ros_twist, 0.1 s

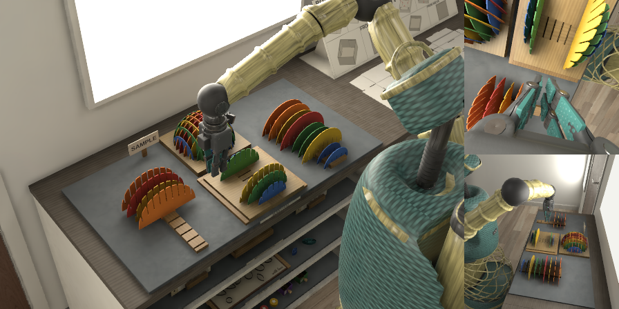R 553 216 915, -1 -1 -100, -100 -5 1, 10. Base. Camera -450 906 2063, 60 -44 -67, -60 -80 0

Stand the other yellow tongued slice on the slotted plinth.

twist: {linear: {x: 0.156, y: 0.172, z: -0.003}, angular: {x: 0.00, y: 0.00, z: 0.00}}
gripper: {position: 0.010}
cmd_vel: {linear: {x: 0.000, y: 0.000}, angular: {z: 0.00}}
